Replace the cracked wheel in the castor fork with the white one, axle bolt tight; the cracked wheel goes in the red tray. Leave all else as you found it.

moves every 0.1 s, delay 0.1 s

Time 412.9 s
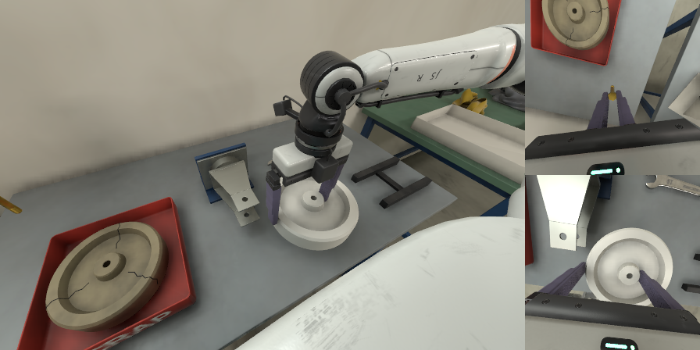C546 R519589309500600500590500545124e594515314 L365568306500600500434500425018e384518235 E471546

R499497500
R498497499
R494496498501500498500
R489496496
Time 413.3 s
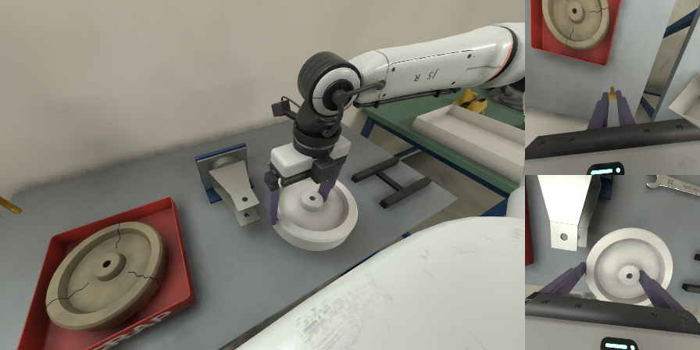C546 R518589308500600500590500544124e592514315 L365568306500600500434500425018e384518235 E471546

R485497495
R482497494501500499500
R480496494
R478496494
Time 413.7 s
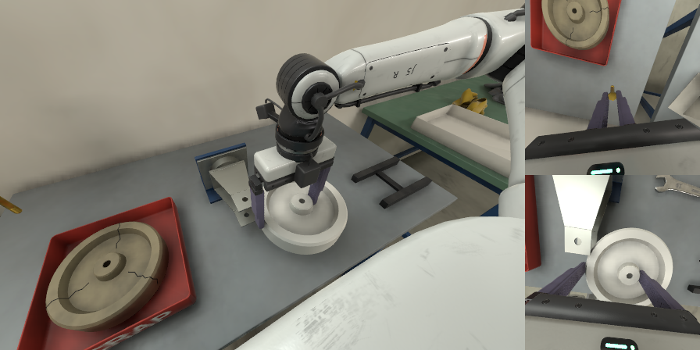C546 R509589306501600500590499544124e583511319 L365568306500600500434500425018e384518235 E471546

R478497494e475491507
R480497495e476491505
R483496497e480491503
R485496498e483494503
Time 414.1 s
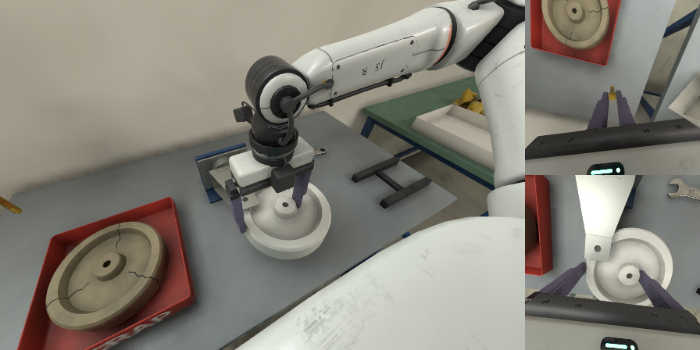C546 R501589304500600500590500544124e573508321 L365568306500600500434500425018e384518235 E471546

R488497499e486497503
R491497499e488495501
R494496499e493494500
R497496500e496496500
